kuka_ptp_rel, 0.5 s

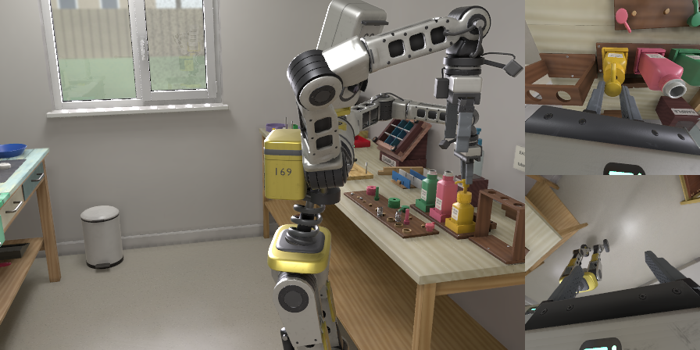R joints 8 137 17 96 141 -105 17, 300 -355 1331, 0 0 -100, 0 -100 0, 110. L joints 105 61 -106 89 -85 82 37, 491 358 1042, 9 0 -100, -17 98 -1, 28. Torso joints 473. Base. Camera 105 -1325 1534, -18 94 -28, 98 18 -1

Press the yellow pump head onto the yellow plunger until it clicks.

R: PTP_REL {A1 -0.39, A2 0.22, A3 0.16, A4 -0.30, A5 0.09, A6 0.02, A7 -0.07}
L: PTP_REL {A1 -1.65, A2 -0.09, A3 -0.34, A4 -0.32, A5 -0.62, A6 -1.74, A7 -0.14}
L: GRIP(22.1)
